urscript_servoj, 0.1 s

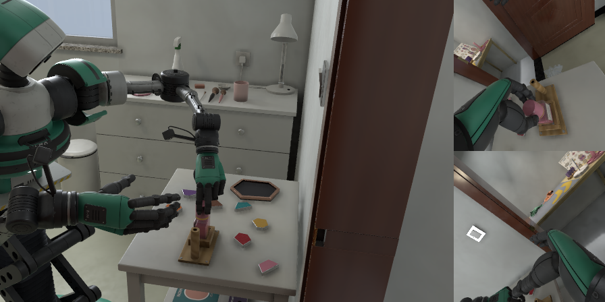R joints 37 20 -2 111 68 -59 62, 582 -93 301, 10 99 -8, 99 -10 -5, 96, tips 15 -12 123, 21 106 124, 4 106 125, -13 107 122, -28 104 102. L joints 96 64 -88 108 94 -52 -10, 526 174 112, 0 -1 -100, -62 78 0, 27, tips 15 -26 124, 25 -68 126, 5 -68 125, -10 -43 56, -22 -42 51. Torso joints 196. Camera 1058 -648 708, -45 79 -41, 86 51 4
servoj([0.6409, 0.3449, -0.0398, 1.9373, 1.1885, -1.0260, 1.0765]) # right
rq_move(0) # right
set_thumb([0.015, -0.012, 0.123]) # right
set_index([0.021, 0.106, 0.124]) # right
set_middle([0.004, 0.106, 0.125]) # right
set_ring([-0.013, 0.107, 0.122]) # right
set_little([-0.028, 0.104, 0.102]) # right
servoj([1.6685, 1.1199, -1.5340, 1.8812, 1.6362, -0.9011, -0.1786]) # left
rq_move(183) # left
set_thumb([0.015, -0.026, 0.124]) # left
set_index([0.025, -0.068, 0.126]) # left
set_middle([0.005, -0.068, 0.125]) # left
set_ring([-0.010, -0.043, 0.056]) # left
set_little([-0.022, -0.042, 0.051]) # left
set_torso([0.196])

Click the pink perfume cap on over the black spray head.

servoj([0.6442, 0.3439, -0.0416, 1.9312, 1.1885, -1.0256, 1.0747]) # right
servoj([1.6536, 1.1135, -1.5409, 1.8717, 1.6288, -0.8889, -0.1839]) # left
rq_move(223) # left
set_thumb([0.019, -0.057, 0.113]) # left
set_index([0.022, -0.051, 0.120]) # left
set_middle([0.005, -0.054, 0.119]) # left
set_ring([-0.010, -0.044, 0.056]) # left
set_little([-0.021, -0.041, 0.052]) # left
